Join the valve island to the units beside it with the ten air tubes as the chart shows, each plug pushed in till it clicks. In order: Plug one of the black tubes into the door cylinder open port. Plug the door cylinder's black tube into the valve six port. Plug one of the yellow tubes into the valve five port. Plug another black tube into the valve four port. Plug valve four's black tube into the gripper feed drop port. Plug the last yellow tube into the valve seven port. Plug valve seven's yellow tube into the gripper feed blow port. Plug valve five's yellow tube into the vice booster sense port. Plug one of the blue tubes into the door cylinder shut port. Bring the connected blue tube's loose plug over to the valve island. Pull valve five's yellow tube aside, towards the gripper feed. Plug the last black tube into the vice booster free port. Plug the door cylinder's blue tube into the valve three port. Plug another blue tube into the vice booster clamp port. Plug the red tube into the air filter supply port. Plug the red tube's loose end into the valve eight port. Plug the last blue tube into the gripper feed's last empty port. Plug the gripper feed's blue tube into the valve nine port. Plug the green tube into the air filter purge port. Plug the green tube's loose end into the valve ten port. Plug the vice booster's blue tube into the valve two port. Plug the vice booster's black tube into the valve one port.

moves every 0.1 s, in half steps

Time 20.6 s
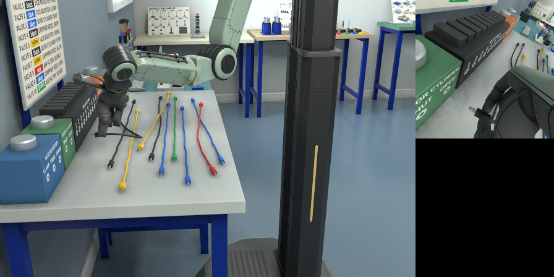C520 R422610550480598491485506599000t523542629i525568631m508554575r487552567e506563584

R488526514500516498500t503509496i502491495
R484532513500506500500
R488522508500502500500t503510495i501490493
R496506502t502512494i501488492
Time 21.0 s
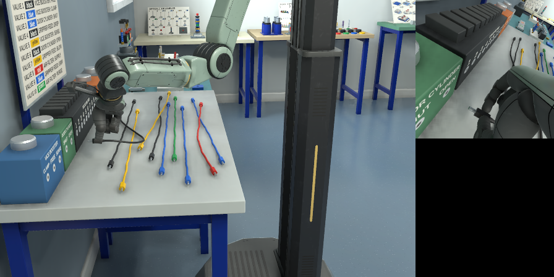C520 R419615552480598492490506599000t523542629i525568631m508554576r487552567e503562583

Ri501489493
Rt502509496i501491495
hold
R496500500
